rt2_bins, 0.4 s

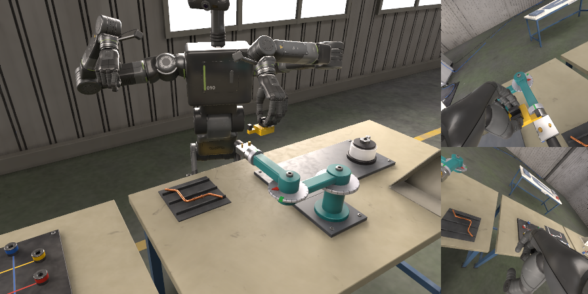R 313 -387 349, 0 1 -100, 100 0 0, 22, tips 16 19 107, 17 69 107, 6 44 75, -10 40 67, -22 39 60. L 531 84 307, 10 -21 -97, -91 -42 0, 21, tips 15 -30 124, 21 -65 125, 4 -66 125, -12 -61 122, -28 -63 109. Base. Camera 1459 -149 731, -87 9 -48, 11 99 -1

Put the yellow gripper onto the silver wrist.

0 146 145 63 127 128 140 205 128 127 128 129 126 128 128 128 127 128 128 127 128 128 127 123 93 107 129 128 128 238 128 128 128 128 128 128 128 128 128 128 128 128 128 128 128 128 128 128
